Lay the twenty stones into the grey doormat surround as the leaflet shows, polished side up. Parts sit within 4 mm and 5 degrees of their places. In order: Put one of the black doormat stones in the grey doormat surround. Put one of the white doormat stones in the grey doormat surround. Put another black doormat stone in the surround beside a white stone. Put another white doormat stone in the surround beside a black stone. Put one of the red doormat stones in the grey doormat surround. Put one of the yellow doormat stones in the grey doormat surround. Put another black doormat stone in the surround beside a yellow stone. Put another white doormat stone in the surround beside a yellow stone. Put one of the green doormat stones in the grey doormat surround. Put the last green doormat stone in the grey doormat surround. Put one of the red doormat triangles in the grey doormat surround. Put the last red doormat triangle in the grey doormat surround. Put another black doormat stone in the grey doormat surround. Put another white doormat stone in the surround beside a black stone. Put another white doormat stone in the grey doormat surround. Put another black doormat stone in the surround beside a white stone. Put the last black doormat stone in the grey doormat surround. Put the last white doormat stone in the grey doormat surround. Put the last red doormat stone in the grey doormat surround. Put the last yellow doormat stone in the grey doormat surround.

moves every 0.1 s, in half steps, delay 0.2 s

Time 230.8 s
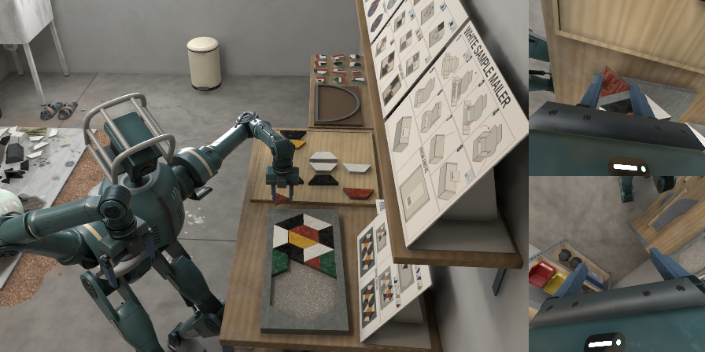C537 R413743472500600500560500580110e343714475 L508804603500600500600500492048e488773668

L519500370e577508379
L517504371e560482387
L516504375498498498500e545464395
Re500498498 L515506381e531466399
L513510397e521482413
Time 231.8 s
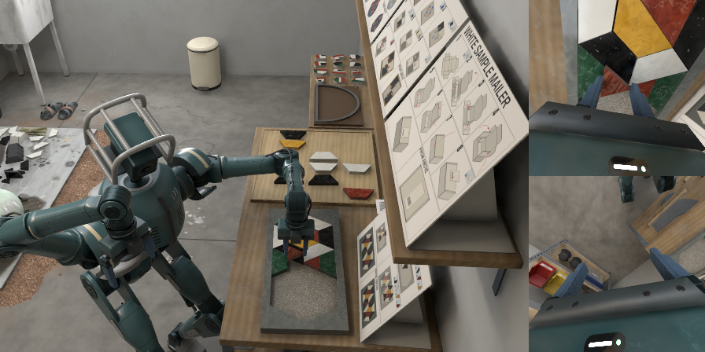C537 R413743472500600500560500580110e343714475 L516807545500600500600500495048e511771617

L500500500498500500500
hold
hold
L500502500
L500506498
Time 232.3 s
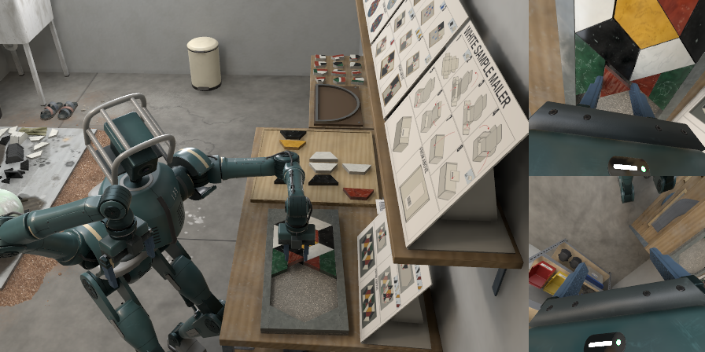C537 R413743472500600500560500580110e343714475 L516808544500600499600500495048e511771617

L500510498
L500510498
L500508500
L500508500
L500508502
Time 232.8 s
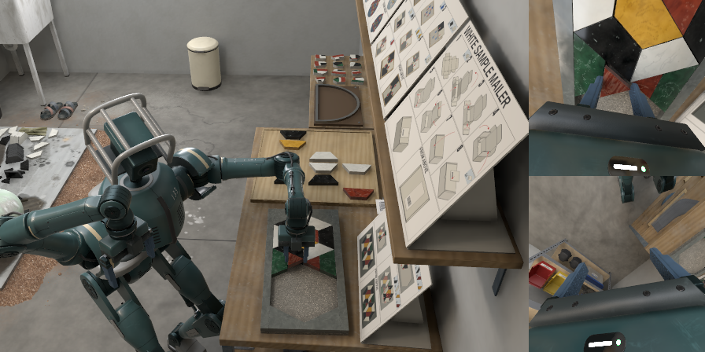C537 R413743472500600501560500580110e343714475 L516810543500600499600500495048e511772617

L499506506
L497504506
L497502506
hold
hold
